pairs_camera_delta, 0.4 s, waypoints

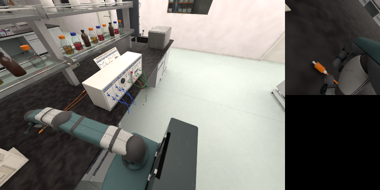R -796 264 759, 0 69 72, -96 -20 20, 12, tips 17 28 107, 17 66 108, 6 43 74. Base. Head -66 46. Camera 1559, 0 -70 -72

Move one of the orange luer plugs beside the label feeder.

position x=-10 y=+22 z=+7 rotation rx=-1.9 ry=+0.6 rz=+1.9 grip=+1 thumb thumb_x=+0 thumb_y=-1 thumb_z=+0 index index_x=+0 index_y=+0 index_z=+0 middle middle_x=+0 middle_y=+0 middle_z=+0 | base forward=+0 left=+0 turn_left=+0.0 | head pan=+0.2 tilt=+0.0
